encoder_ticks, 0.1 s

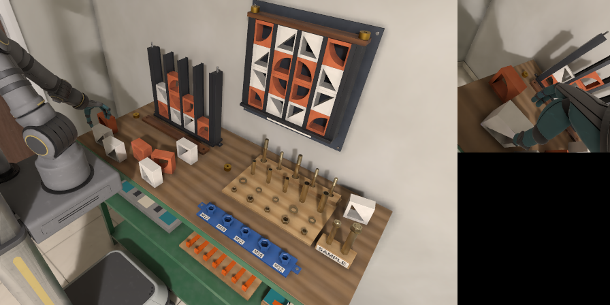R joints -113 26 -57 135 -53 16 105, 323 254 908, 4 -5 -100, 99 9 4, 62, tips 12 2 104, 18 77 105, 4 77 105. Torso joints 578. Base. Camera -175 -780 1599, 63 46 -63, 62 -78 4
765,2339,1397,3587,1448,2224,3247,62,12,2,104,18,77,105,4,77,105,578,0,0,2048

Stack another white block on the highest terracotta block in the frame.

822,2308,1458,3587,1362,2252,3315,63,12,2,104,18,78,105,4,77,105,579,0,0,2048
